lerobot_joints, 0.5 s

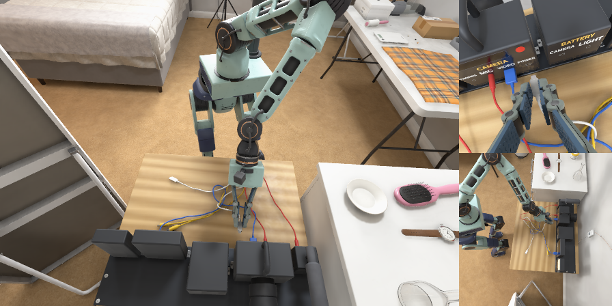R joints -26 53 -48 118 -51 -27 81, 596 -158 88, 56 -23 -80, -37 -93 0, 13. Torso joints 331. Camera 807 -303 735, -57 24 -79, 32 95 6
{"j1.pos": -26.5, "j2.pos": 52.9, "j3.pos": -48.2, "j4.pos": 117.9, "j5.pos": -51.2, "j6.pos": -27.1, "j7.pos": 81.4, "grip.pos": 9, "t1.pos": 331.3}

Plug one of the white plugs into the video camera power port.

{"j1.pos": -23.0, "j2.pos": 56.6, "j3.pos": -45.9, "j4.pos": 112.4, "j5.pos": -51.3, "j6.pos": -27.3, "j7.pos": 81.8, "grip.pos": 0, "t1.pos": 331.4}
